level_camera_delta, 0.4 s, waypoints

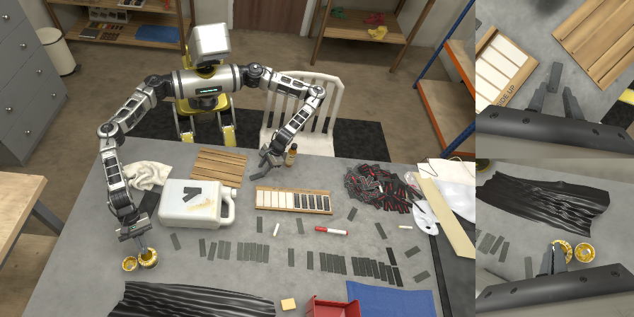R -285 1025 340, 28 80 -54, -89 0 -47, 1. L 164 1093 741, -32 94 -13, -38 0 92, 33. Base. Camera 1848, 4 81 59, 100 -4 0

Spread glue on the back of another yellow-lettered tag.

R545432546504502491499 L500500500 B500500500
